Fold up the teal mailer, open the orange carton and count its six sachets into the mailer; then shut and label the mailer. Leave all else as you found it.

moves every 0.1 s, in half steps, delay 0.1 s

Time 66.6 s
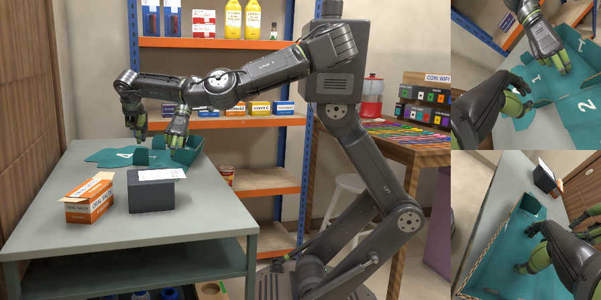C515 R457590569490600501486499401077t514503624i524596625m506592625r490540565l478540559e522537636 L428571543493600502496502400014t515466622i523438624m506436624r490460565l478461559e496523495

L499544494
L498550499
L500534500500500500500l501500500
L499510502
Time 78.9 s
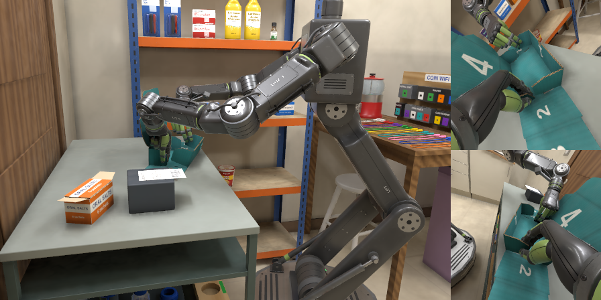C515 R464582594520594473483476404000t516538624i524553625m506551625r491540559l479540553e527535646 L448586541496600503492503400000t514458624i523447626m506447623r490457556l478458550e508540479

R488508500500500493500
R487512501r499501499l500501499
R489514502499500497500
R494516501
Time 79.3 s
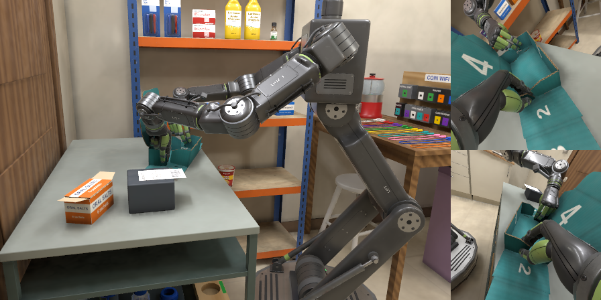C515 R462583594523593472482476405000t516538624i524553625m506551625r490541557l479541552e524534642 L448586541496600503492503400000t514458624i523446626m506447623r490457556l478458550e508540479

R497520501r500501499l500501499
R500524500
R502524501
R503528502
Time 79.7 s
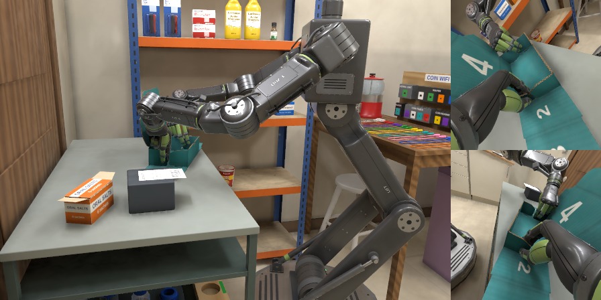C515 R462585594523593472482475405000t515539624i524553625m506551625r490542556l478542551e523535640 L448586541496600503492503400000t514458624i523446626m506447623r490457556l478458550e508540479

R503534502
R503536502
hold
hold
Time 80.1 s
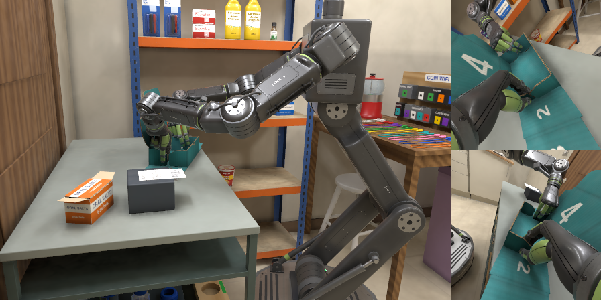C515 R461586593520594471483474405000t515539624i524553625m506552626r490542555l478542551e523535640 L448586541496600503492503400000t513458624i523446626m506447623r490457556l478458550e508540480

R504538505 L504516498498500496500t505469484i496517492m499513494
R504540505 L504500498500500500500t502489496i499506498m500505498
L503498499t501501500i501499500m500499500
R507540504 L498500499t501503500i504497500m500498499
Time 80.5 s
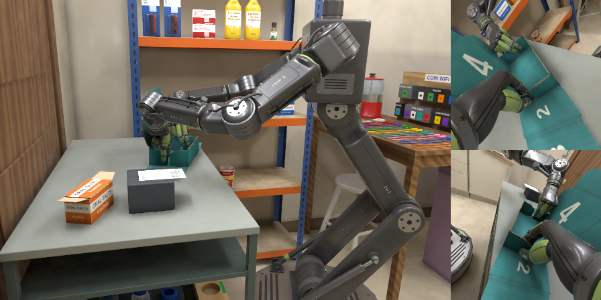C515 R461586594518594471484474405000t515539624i524553625m506552626r490542555l478542550e524536641 L449586541495600503492503400000t513459624i522445626m507446624r490457556l478458551e509541478

Lt501505500i501495500m500496500
Lt502514500i501488499m500486501r500500503l500502503
R507540504 Lt501512500m499484501r500501504
Lt501507500i501494499m500492501r500502507l501502506
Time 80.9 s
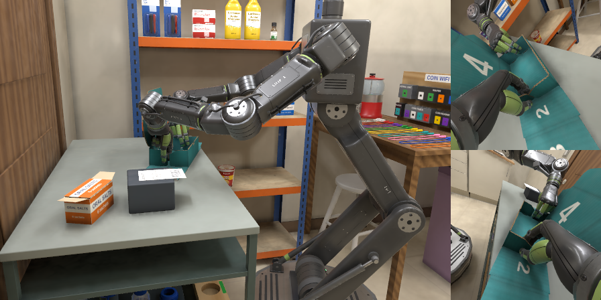C515 R461586593518594471484474405000t515539624i524553625m506552626r490542555l478542550e524536641 L449586541496600503492503400017t514468624i523437626m507436624r490457558l478459552e509541478

Lm500501501l501501503
Li500501500r500500503
Li500501500m500503500r500500502l500500502
Lr500500502
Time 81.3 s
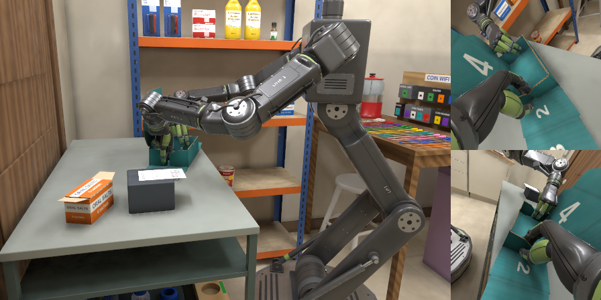C515 R461586593518594471484474405000t515539624i524553625m506552626r490542555l478542550e524536641 L449586541496600503492503400023t515472624i523434625m506434625r490459564l478461557e509541478

L494502501
L493504500r500500501l500500502
Lr500501501
L493502500
Ll501500501
hold
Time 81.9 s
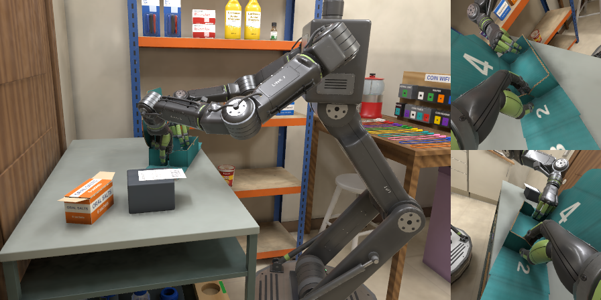C515 R461586593518594471484474405000t515539624i524553625m506552626r490542555l478542550e524536641 L449586541495600503492503400023t515472624i524434625m506434625r490460566l478461559e509541478

L494490501t500509500i500491500m500491500
L494466501
L495446497501496498500m500492500
L498436489503490499500
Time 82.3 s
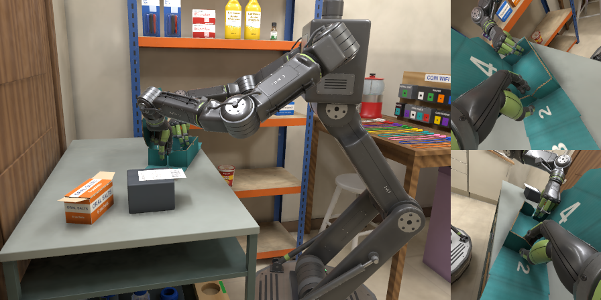C515 R461586593518594471484474405000t515539624i524553625m506552626r490542555l478542550e524536641 L448579540496600503493503400040t515480624i524426625m506426625r490460566l479461560e508539477

L501442477507480500500
L502458463512468500500
L502472452515458502500
L504478446515452502500
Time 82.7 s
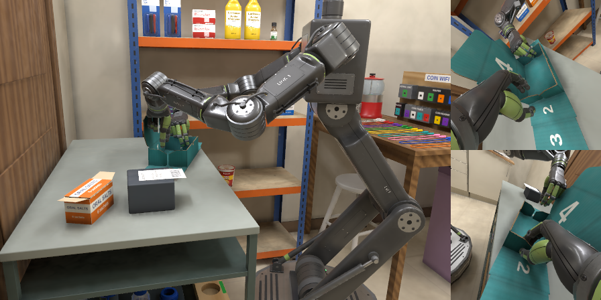C515 R461586593518594471484474405000t515539624i524553625m506552626r490542555l478542550e524536641 L450568533492599510516511402041t515481624i524425625m506425625r490460566l479461560e514540465

L504484446513450501500
L502492449510450499500
L500500452508450495500
L498510456504450490500
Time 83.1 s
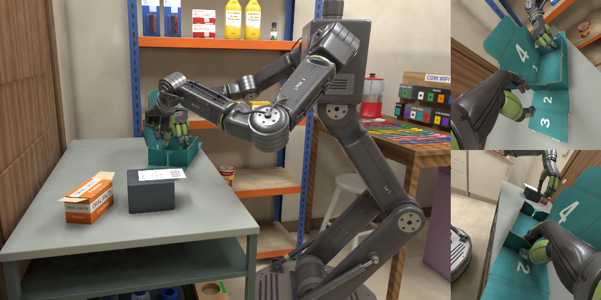C515 R461586593518594471483474405000t515539624i524553625m506552626r490542555l478542550e524536641 L451565521487598515551519416041t515481624i524425625m506425625r490460566l479461560e526543453

L495516459501450484500
L494518461497452482500
L493520460497450482500
L494522461498450485500
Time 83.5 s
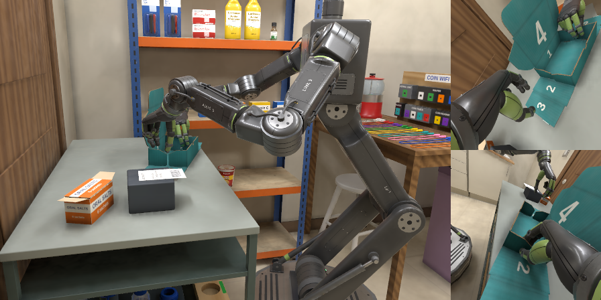C515 R461586593518594471484474405000t515539624i524553625m506552626r490542555l478542550e524536641 L451569511494599511581511442041t515481624i524425625m506425625r490460566l479461560e531543449

L493522462497450486500
L492524469497450493500
L492526476494450501500
L491528480494450506500
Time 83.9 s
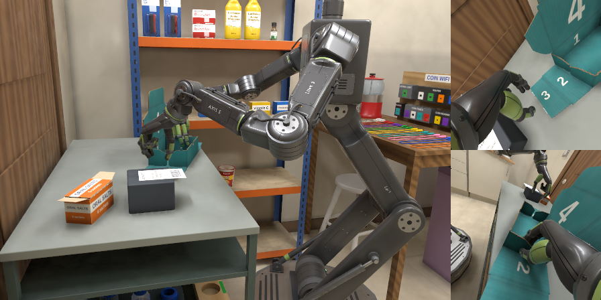C515 R461586593518594471483474405000t515539624i524553625m506552626r490542555l478542550e524536641 L451574504496600508597506476041t515481624i524425625m506425625r490460566l479461560e535547450

L490528482494450510500
L489528484492448512500e513530527
L491522487494458510500
L494512494
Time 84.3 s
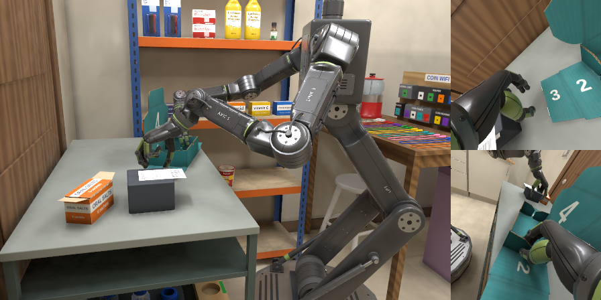C515 R461586593518594471483474405000t515539624i524553625m506552626r490542555l478542550e524536641 L449579500487599501599513510041t515481624i524425625m506425625r490460566l479461560e537552454

L496506500497496501500
L494502501
hold
hold
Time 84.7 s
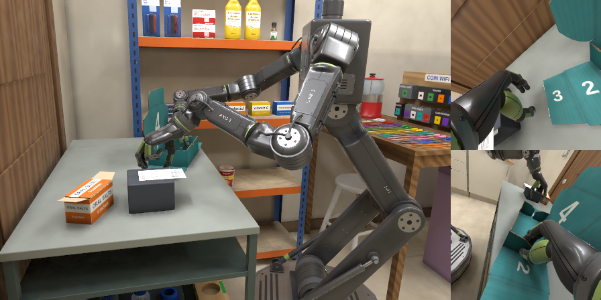C515 R461586593518594471484474405000t515539624i524553625m506552626r490542555l478542550e524535641 L449580499485599499598515514041t515481624i524425625m506425625r490460566l479461560e538553456

L491522506
L489540510
L494544510500498500500
L496536510
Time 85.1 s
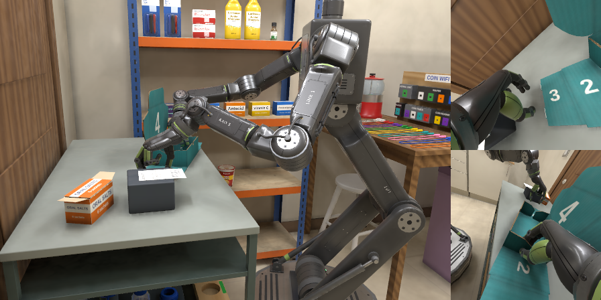C515 R461586593518594471484474405000t515539624i524553625m506552626r490542555l478542550e524535641 L448586500485599499598515515041t515481624i524425625m506425625r490460566l479461560e539555458

L497530508
L496522507
L497512505
L497512505499500497500
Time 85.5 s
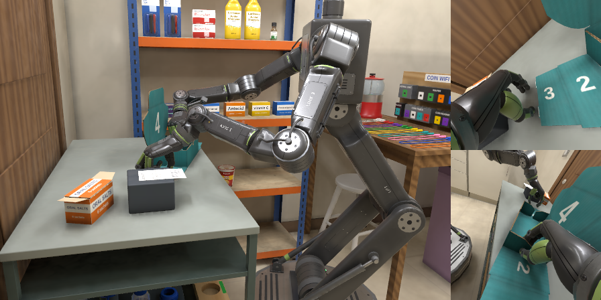C515 R461586593518594471483474405000t515539624i524553625m506552626r490542555l478542550e524535640 L448589501485599499598515515041t513481624i524425625m506425625r490460566l479461560e539557459

Lt502501501
L496512502t503501501
Lt504501501
Lt505501501
hold
L499510509t506502501
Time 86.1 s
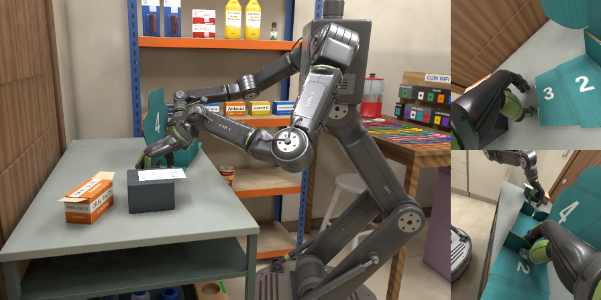C515 R461586593518594471483474405000t515539624i524553625m506552626r490542555l478542550e524535640 L448589501486599499598514515041t513481624i524425625m506425625r490460566l479461560e539556460

L499508516
L498508518t506502500
L500508514t504503500
L500508514
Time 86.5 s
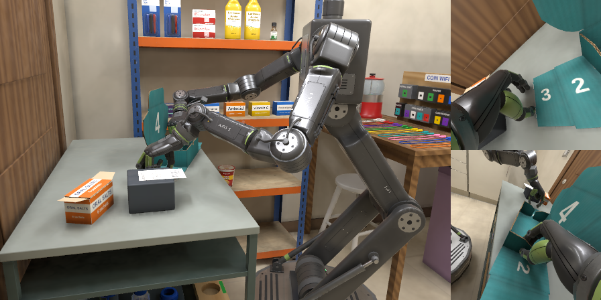C515 R461586593518594471483474405000t515539624i524553625m506552626r490542555l478542550e524535640 L448589504486599499598514515040t514480624i524425625m506425625r490460566l479461560e538557461

L499506516t505504501
L499500513t507504501
L499490509t508505501
L497478508510500499500t509505501
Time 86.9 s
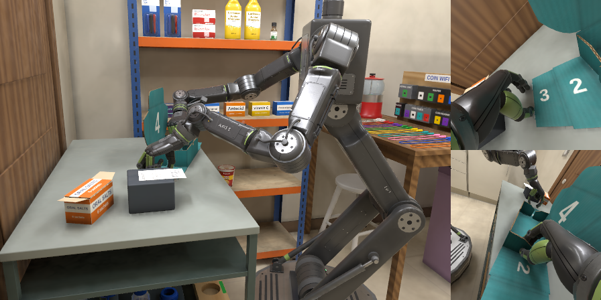C515 R460586593518594471483474405000t515539624i524553625m506552626r490542555l478542550e524535640 L448588504486599498598514515041t512481624i524425625m506425625r490460566l479461560e538557462

L497470508517500499500t510504500
L498466511523500498500
L498464518527500496500t511503500
L499464531529498495500t512502501
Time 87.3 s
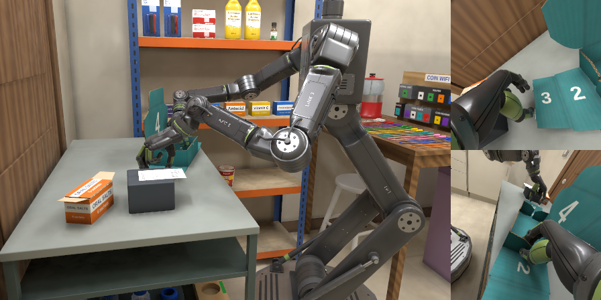C515 R460586593518594471483474405000t515539624i524553625m506552626r490542555l478542550e524535641 L448581506487598513598511516043t512482624i524425625m506425625r490460566l479461560e538556459

L502468542529498495500
L502476549529500495500t512502501
L503486552528500497500
L503496554525498497500t505501500
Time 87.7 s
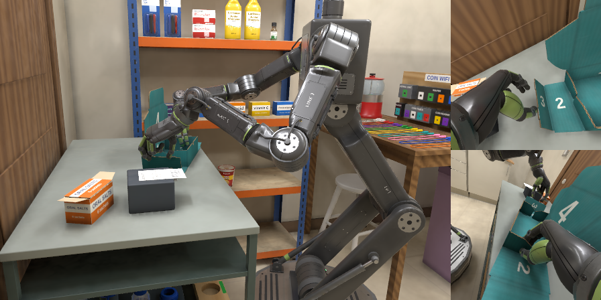C515 R460586593518594471483474405000t515539624i524553625m506552626r490542555l478542550e524535640 L449575514490594532598505518044t521483625i524425625m506425625r490460566l479461560e537557461

L503502547523498498500t501500500e505512518
L499508516518498502500t500499500
L497516479509496508500t498500500
L495530463507494512500t497500500
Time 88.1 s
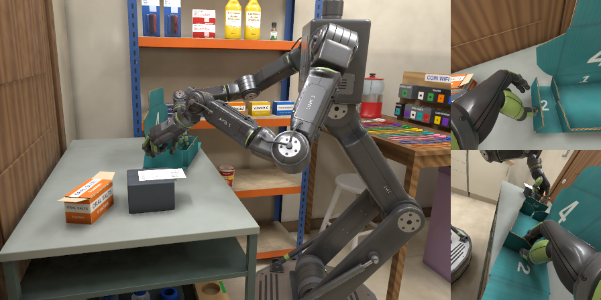C515 R460586593518594471483474405000t515539624i524553625m506552626r490542555l478542550e524535640 L450576519487588545598504520043t521483625i524425625m506425625r490460566l479461560e542559462

L495542466507492512500t497500500
L499552480506492509500t497500500
L499554497506494509500
L499540513503494507500t498500499
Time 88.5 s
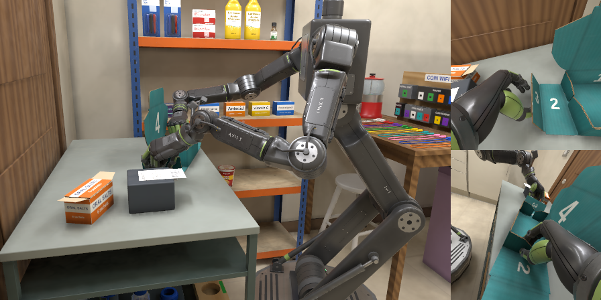C515 R460586593518594471483474405000t515539624i524553625m506552626r490542555l478542550e524535640 L450584514479585549596510525042t517482625i524425625m506425625r490460566l479461560e549561461

L501520524500496504500
L500494522498498503500t499499499
L499470516496500502500
L497456519493502503500t501501501
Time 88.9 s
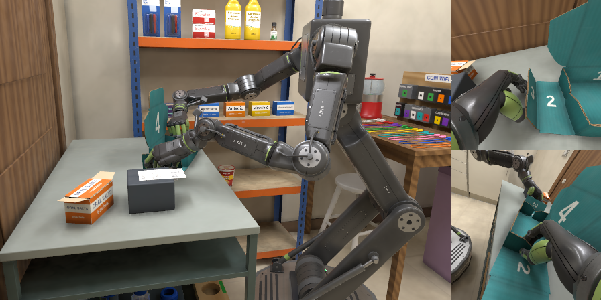C515 R460586593518594471483474405000t515539624i524553625m506552626r490542555l478542550e524535640 L451586517475584548595513527041t514481624i524425625m506425625r490460566l479461560e553565465

L498452525491504506500
L501452536489506510500t503501501
L501458543488510511500
L502466549487512513500t504502500
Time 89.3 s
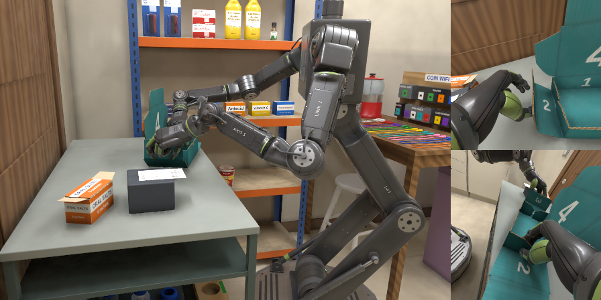C515 R460586593518594471483474405000t515539624i524553625m506552626r490542555l478542550e524535640 L451575524471586543595522520041t512480624i524425625m506425625r490460566l479461560e549565468

L503476552487514513500t505502500
L503490547487514513500
L502504537489514514500t504503501
L500522522493514515500t504503501
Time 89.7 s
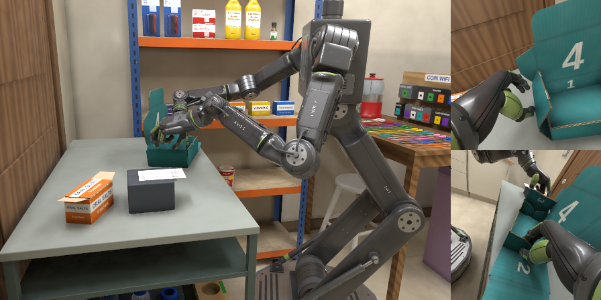C515 R460586593518594471483474405000t515539624i524553625m506552626r490542555l478542550e524535640 L452571533465586538594534508041t516480624i524425625m506425625r490460566l479461560e547565470

L499536509495514511500
L496540502t499504501
L493534500497502501500t494507501
L492516502499500502500t495504500
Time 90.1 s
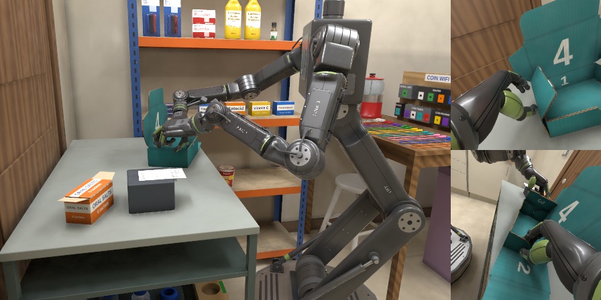C515 R460586593518594471483474405000t515539623i524553625m506552626r490542555l478542550e523535640 L453575534464585538592539501043t518483625i524425625m506425625r490460566l479461560e549565468

Lt497499500
L497500501
hold
hold
hold
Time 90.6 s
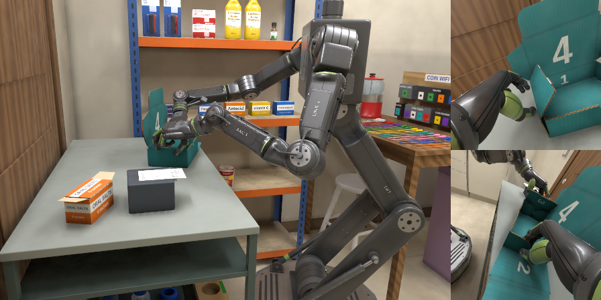C515 R460586593518594471483474405000t515539623i524553625m506552626r490542555l478542550e524535640 L453575534463585538592540501042t515482625i524425625m506425625r490460566l479461560e549565468

L497500501
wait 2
L494502501
hold
L497500505497510505500t500500499
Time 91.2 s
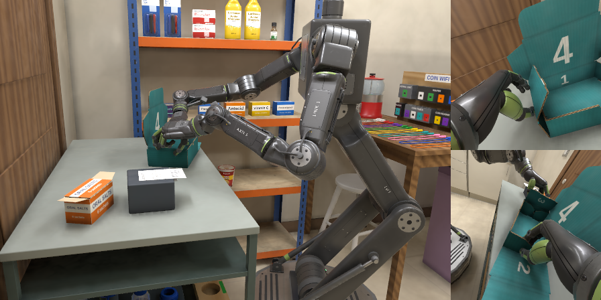C515 R460586593518594471483474405000t515539623i524553625m506552626r490542555l478542550e524535640 L453575534463585538592540501042t515482625i523425625m506425625r490460566l479461560e549565468

L497496512489528517500e484476454
L496496517486542522500e470458436
L498498515487546520500i501500500e459442431
L498498515488550516500e444424431
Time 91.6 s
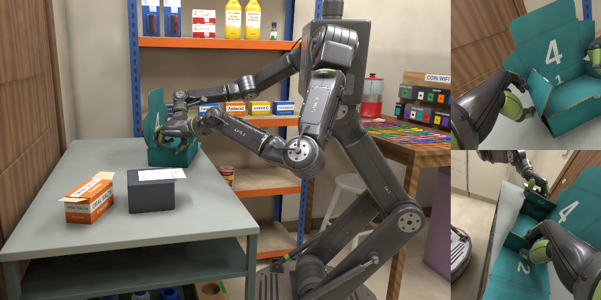C515 R460586593518594471483474405000t515539623i524553625m506552626r490542555l478542550e524535640 L453574536461583540583550477042t515482624i523425625m506425625r490460566l479461560e543557456

L496500517486552510500e427406436
L494502513488546507500e425404450
L496504507491534504500e442420468
L497504508492526502500e450430482
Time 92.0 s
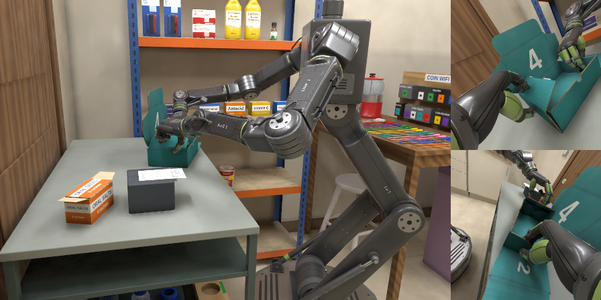C515 R460586593518594471483474405000t515539623i524553625m506552626r490542555l478542550e524535640 L453573539468584544567553448042t515482624i524425625m506425625r490460566l479461560e532542447

L500504512493524503500i501501501e444420490
L500504514493524503500e438408496
L500504514493522500500
L498506506493516500500t500499501i500501500
